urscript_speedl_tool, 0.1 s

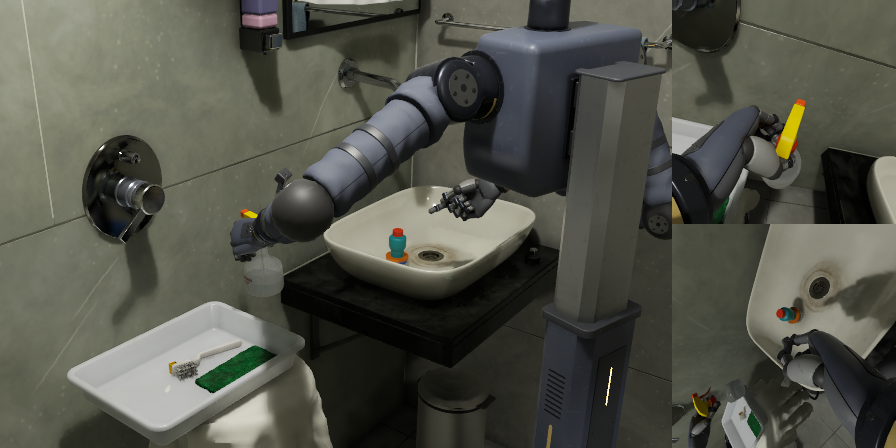R 239 662 1741, -93 21 -31, -7 73 68, 0, tips 33 78 94, 28 107 124, 5 40 64, -10 38 58, -22 37 55. L -160 691 1589, 23 66 72, 96 -4 -27, 23, tips 15 -30 123, 22 -69 125, 4 -67 125, -12 -62 122, -27 -64 109. Base. Camera 1622, 0 38 93, 100 0 0

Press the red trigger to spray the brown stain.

speedl(in_tool([0.000, 0.000, 0.000, 0.00, 0.00, 0.00]), a=5) # right
rq_move(255) # right
set_thumb([0.000, 0.000, 0.000]) # right
set_index([0.000, 0.000, 0.000]) # right
set_middle([0.000, 0.000, 0.000]) # right
set_ring([0.000, 0.000, 0.000]) # right
set_little([0.000, 0.000, 0.000]) # right
speedl(in_tool([0.109, 0.214, 0.089, -0.70, -0.62, 0.32]), a=5) # left
rq_move(233) # left
set_thumb([0.000, 0.000, 0.000]) # left
set_index([0.000, 0.000, 0.000]) # left
set_middle([0.000, 0.000, 0.000]) # left
set_ring([0.000, 0.000, 0.000]) # left
set_little([0.000, 0.000, 0.000]) # left
set_base([0.000, 0.000, 0.00])
